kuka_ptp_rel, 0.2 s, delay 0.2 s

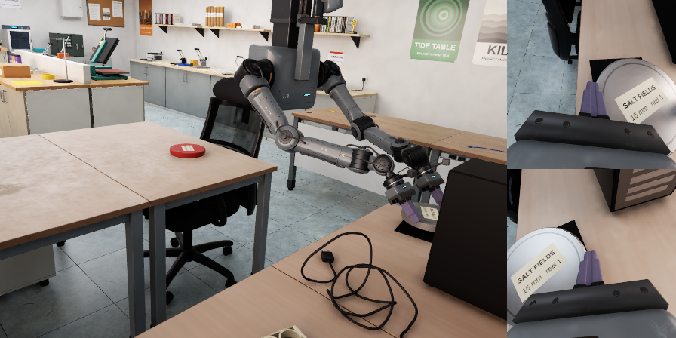R joints 46 1 -31 49 -3 -48 -147, 790 -103 68, 72 2 -69, 1 -100 -1, 0. L joints 46 1 -32 50 -1 -49 -147, 788 96 71, 72 -1 -69, -1 -100 0, 0. Torso joints 572. Base. Camera 1352 -1288 607, -73 61 -32, 62 78 6

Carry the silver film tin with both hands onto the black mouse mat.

R: PTP_REL {A1 1.60, A2 -1.11, A3 -0.44, A4 -5.14, A5 0.36, A6 3.12, A7 0.05}
L: PTP_REL {A1 1.66, A2 -1.24, A3 -0.35, A4 -5.28, A5 0.33, A6 3.26, A7 0.14}
L: GRIP(0.3)
